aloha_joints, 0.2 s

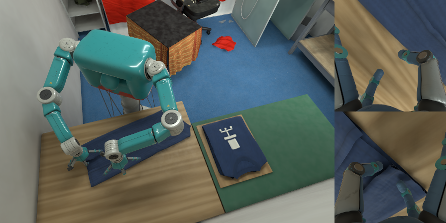R joints 83 10 -81 50 -94 78 9, 536 -10 29, 1 -1 -100, -69 -72 0, 38, tips 0 -26 123, 95 0 109, 0 26 122, -96 0 109. L joints 83 54 -80 92 -94 79 -79, 525 241 117, 10 5 -99, -70 -71 -11, 40, tips 0 27 123, 97 0 108, 0 -27 123, -96 0 109. Torso joints 413. Base. Camera 682 545 1132, -48 -16 -86, -33 94 0
[1.440, 0.949, -1.400, 1.611, -1.639, 1.383, -1.382, 0.32, 0.000, 0.027, 0.123, 0.097, 0.000, 0.108, 0.000, -0.027, 0.123, -0.096, 0.000, 0.109, 1.456, 0.182, -1.421, 0.872, -1.636, 1.356, 0.165, 0.30, 0.000, -0.026, 0.123, 0.095, 0.000, 0.109, 0.000, 0.026, 0.122, -0.096, 0.000, 0.109, 0.413, 0.000, 0.000, 0.000]

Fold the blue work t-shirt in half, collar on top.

[1.440, 0.949, -1.400, 1.612, -1.639, 1.383, -1.382, 0.32, 0.000, 0.027, 0.123, 0.097, 0.000, 0.109, 0.000, -0.027, 0.123, -0.096, 0.000, 0.108, 1.456, 0.181, -1.421, 0.872, -1.636, 1.356, 0.165, 0.28, 0.000, -0.024, 0.123, 0.096, 0.000, 0.109, 0.000, 0.025, 0.123, -0.096, 0.000, 0.108, 0.413, 0.000, 0.000, 0.000]
